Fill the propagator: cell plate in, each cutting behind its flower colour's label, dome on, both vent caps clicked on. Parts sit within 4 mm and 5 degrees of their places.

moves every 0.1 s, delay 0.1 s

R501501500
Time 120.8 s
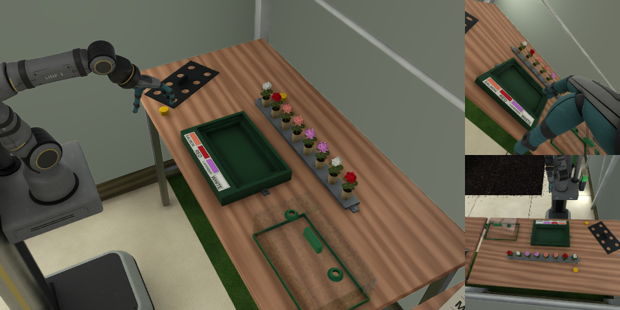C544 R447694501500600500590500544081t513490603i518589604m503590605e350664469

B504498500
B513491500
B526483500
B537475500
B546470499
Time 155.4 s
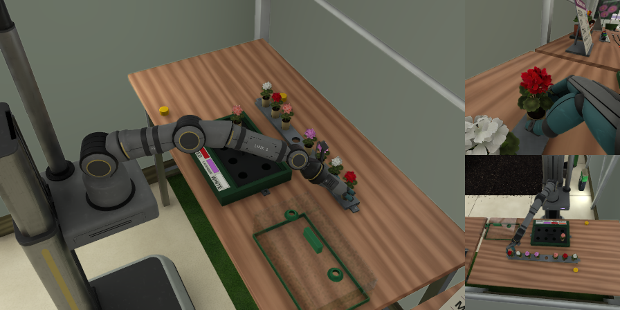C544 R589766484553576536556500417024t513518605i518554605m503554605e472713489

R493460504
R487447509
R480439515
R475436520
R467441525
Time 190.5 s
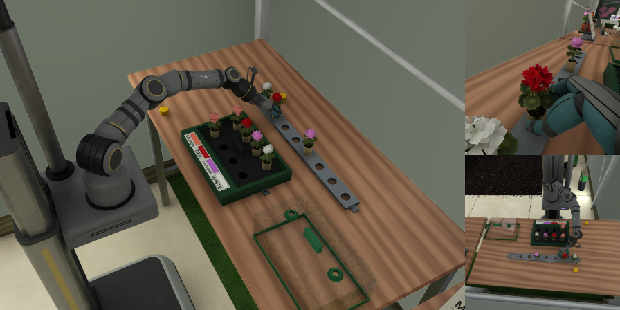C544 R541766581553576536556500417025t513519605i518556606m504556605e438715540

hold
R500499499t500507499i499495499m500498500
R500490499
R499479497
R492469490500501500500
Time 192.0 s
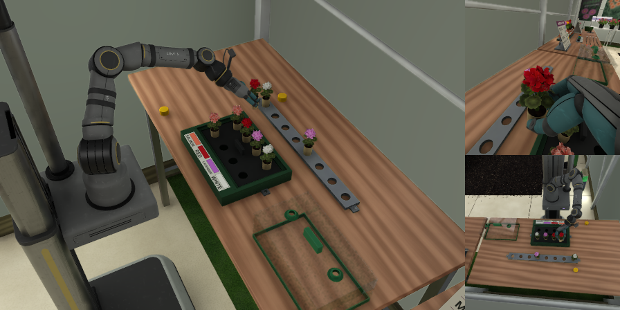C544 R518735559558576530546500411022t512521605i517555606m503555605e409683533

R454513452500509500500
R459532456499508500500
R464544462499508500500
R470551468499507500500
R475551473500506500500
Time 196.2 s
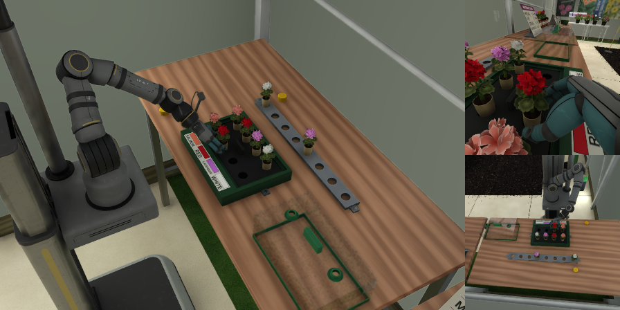C544 R490759533562576521531500405051t512508605i517571605m503571605e386686530

R501453500500499500500
R514446504500498500500
R527442507
R537443508500497500500
R548452506500497500500
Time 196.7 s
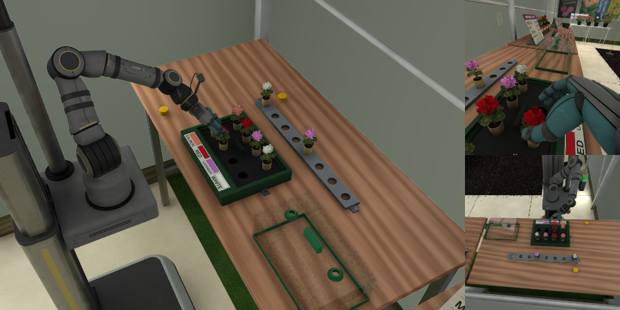C544 R493741534561576522533500406052t512507605i517571605m503572605e387678522

R557466503500496500500
R564487499500496500500
R567507496500496500500
R566524494
R564535492500497499500
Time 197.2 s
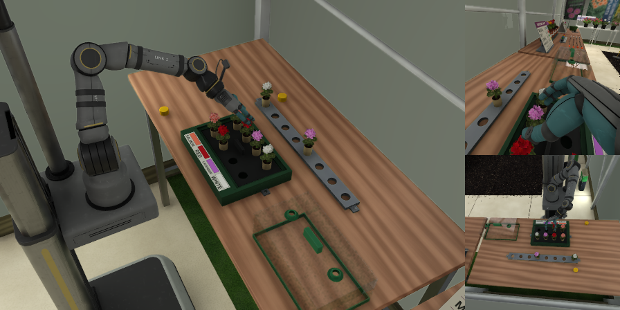C544 R518733535560577524538500407052t512507605i517571605m503572605e407676526

R562541491500497499500
R562544491501496500500
R561545491
R561545491501497500500
R557544491501497500500
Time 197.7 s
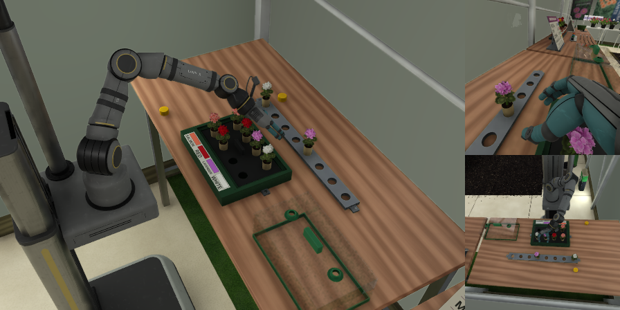C544 R542748532559576526541500409052t512507605i517571605m503572605e429687531

R553541491500497500500
R543534493
R533527494
R520518497501499500500
hold
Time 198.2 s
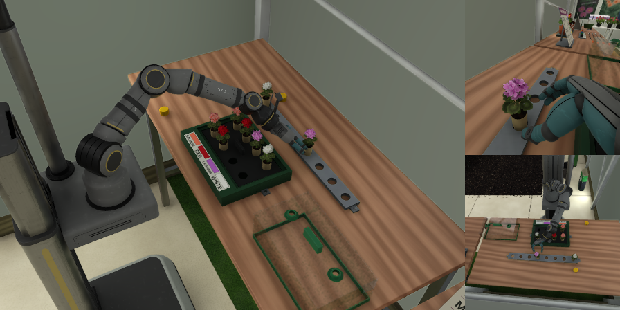C544 R558760529558577528543500410052t512507605i517571605m503572605e445699530

hold
hold
hold
hold
R505506501t500505500i500494501m500495501
R511511504
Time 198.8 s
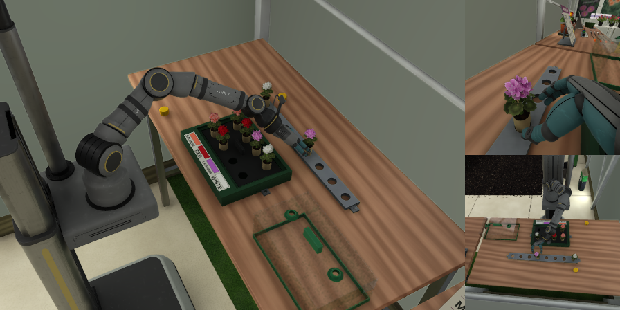C544 R559761529558576528544500410051t512507605i517571605m503571605e446699529

R515515506t500505500i500495500m500495500
R516515507t500504500i500495500m500494500
R513513506t500504500i500494500m500494500
R510510505t500504500i500494500m500495500
R506507503t500504500i500494500m500494500
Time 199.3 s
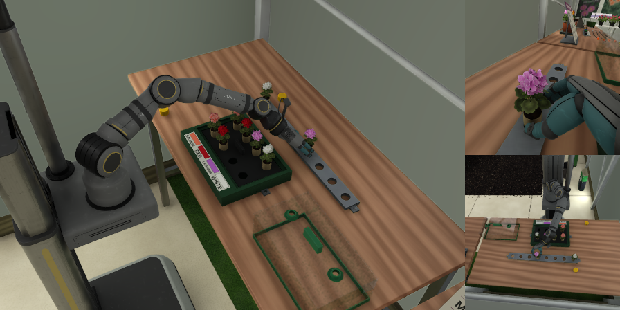C544 R564766532558576528544500410034t513515605i517561606m503561606e451706528

Rt500504500i500494500m500494500
Rt500505500i500494500m500494500
Rt500505500i500493500m500494500
Rt500502499i500497499m500499499
Rt500505499i500496499m500499499
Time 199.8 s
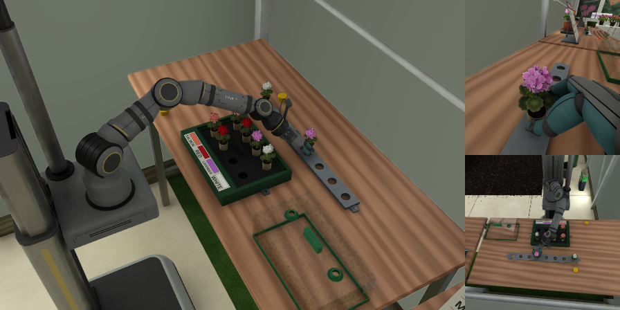C544 R565766532558576528544500410025t513517605i518554606m503555606e452708528

Rt500506499
Ri500497499
R500499499
R500490499
R498479499
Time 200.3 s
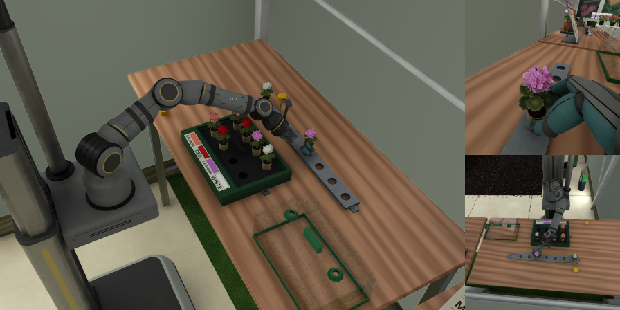C544 R565766532558576528544500410024t512519605i518554606m503555605e452708528

R488468497
R476461494500501500500
R462456491500502500500
R453454488500503500500e454448500
R447453487500503500500e449448495
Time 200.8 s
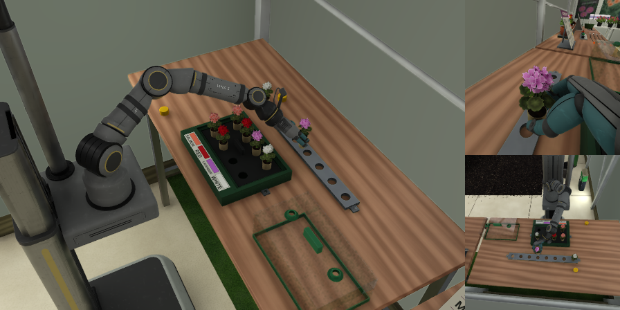C544 R556751530559576528543500410023t512519605i518554605m503555605e441693529

R445453486500503500500
R444454486500504500500
R443457486500504501500
R439465485500504501500
R436476484500505501500
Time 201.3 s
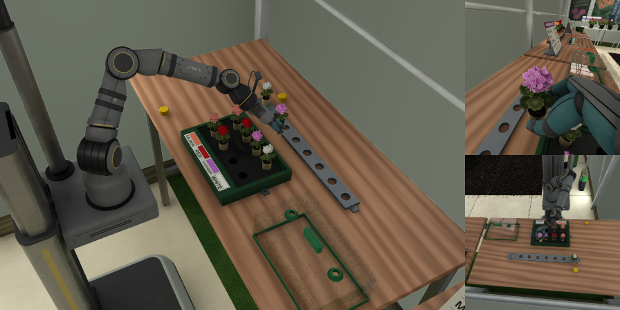C544 R534733525560576525539500408022t512520605i518554605m503555605e420676524

R436497484500505501500t502504499i500496499m500497499
R438517484500505501500
R445537486500504500500
R452550488500504500500
R460556489500504500500
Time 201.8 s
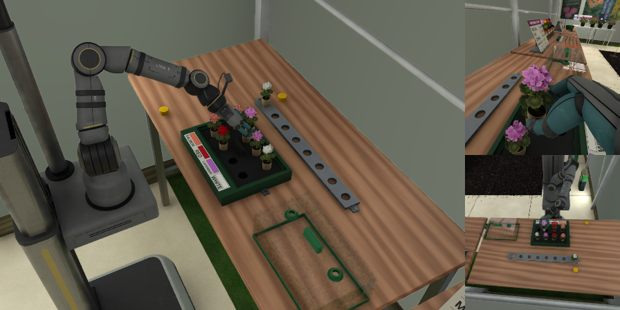C544 R512736520561576522534500406021t514520604i518553605m503554605e403672521

R467555491
R477548493
R486538495t499505499m500499500
R494525497
R498514498500501501500
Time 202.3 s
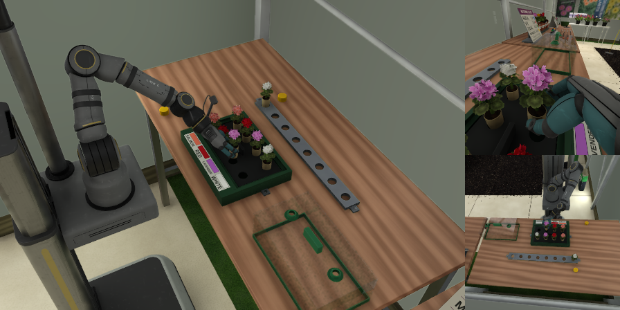C544 R502755518562576521531500405021t513520604i518553605m503554605e396681529

hold
hold
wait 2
R501503499
R502507499
R502513499t501504500
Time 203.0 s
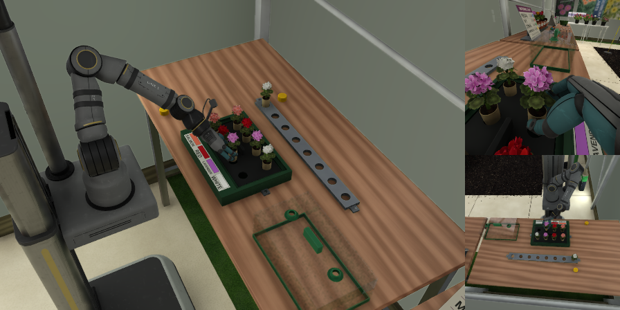C544 R501757518561576520531500405021t512520604i518553605m503554605e396682530

R501517499
R501518499
R500517499
R501512499
hold
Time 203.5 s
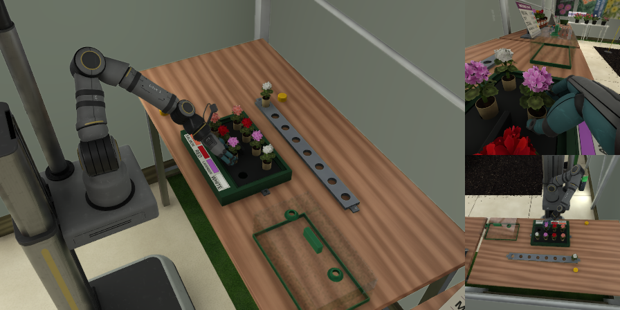C544 R501763517562576520531500405020t513520605i518553605m503554605e398686534

hold
hold
hold
Rt500502500i500498500
R501500500t499500500i500499500m500501500
Rt500499500i500501500
